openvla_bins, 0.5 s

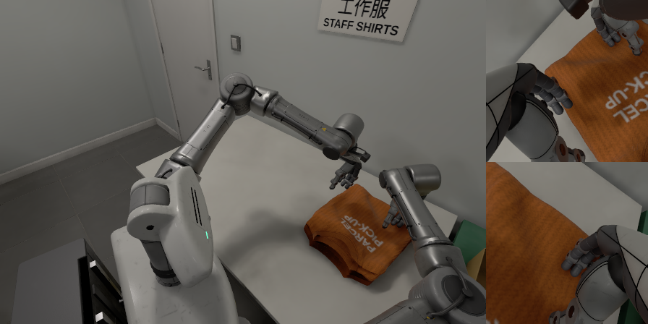R 517 212 839, -33 86 38, 75 -1 66, 59, tips 12 13 134, 25 88 135, 7 88 136, -11 89 131. L 343 82 835, -28 85 45, -81 5 -59, 59, tips 13 -14 134, 24 -88 135, 6 -88 135, -11 -89 132. Base. Camera 792, -2 -78 -63

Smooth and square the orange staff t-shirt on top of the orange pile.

132 127 132 128 128 128 144 128 128 128 128 128 128 128 128 128 128 128 128 128 128 128 128 128 128 144 128 128 128 128 128 128 128 128 128 128 128 128 128 128 128
